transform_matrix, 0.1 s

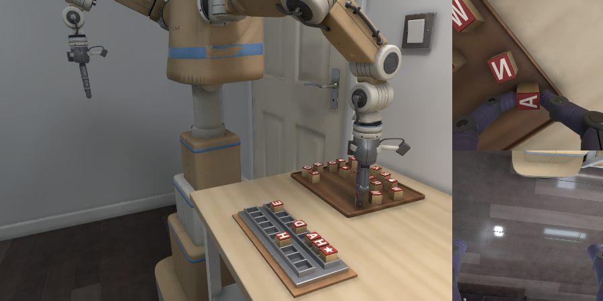R 388 -129 251, 0 0 -100, 0 100 0, 126, tips 0 -74 146, 0 74 147. L -146 594 32, 0 0 -100, 68 74 0, 19, tips 0 19 146, 0 -17 146. Base. Camera 411 1083 395, -38 -86 -33, -91 42 -5
right matrix: -1.000 0.000 -0.002 0.388 0.000 1.000 -0.002 -0.129 0.002 -0.002 -1.000 0.251; gripper: 0.126; thumb: 0.000 -0.074 0.146; index: 0.000 0.074 0.147
left matrix: -0.737 0.676 0.002 -0.146 0.676 0.737 -0.002 0.594 -0.003 0.000 -1.000 0.032; gripper: 0.019; thumb: 0.000 0.019 0.146; index: 0.000 -0.017 0.146
base: 0.000 0.000 0.000

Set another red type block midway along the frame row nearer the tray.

right matrix: -1.000 0.000 -0.001 0.388 0.000 1.000 -0.001 -0.129 0.001 -0.001 -1.000 0.251
left matrix: -0.737 0.676 0.002 -0.146 0.676 0.737 -0.002 0.594 -0.003 0.000 -1.000 0.041; gripper: 0.005; thumb: 0.000 0.010 0.143; index: 0.000 -0.005 0.142
